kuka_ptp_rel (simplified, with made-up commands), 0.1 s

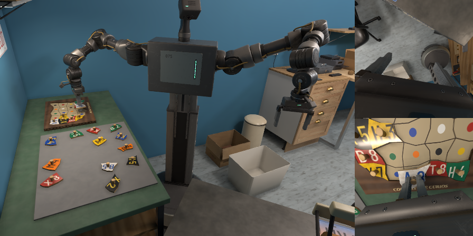R joints 80 131 -111 103 -60 1 -73, 4 -692 69, 0 0 -100, -73 -68 0, 15. L joints -13 118 6 120 -69 19 129, 359 522 257, 0 0 -100, 0 -100 0, 110. Torso joints 794. Base. Camera 1286 155 718, -88 -12 -46, -16 99 4

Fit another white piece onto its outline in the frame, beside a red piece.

R: PTP_REL {A1 0.45, A2 -0.22, A3 -1.15, A4 -0.63, A5 0.77, A6 -0.05, A7 -0.80}
R: GRIP(9.6)
L: PTP_REL {A1 0.06, A2 -0.04, A3 -0.05, A4 -0.01, A5 -0.02, A6 -0.01, A7 -0.05}
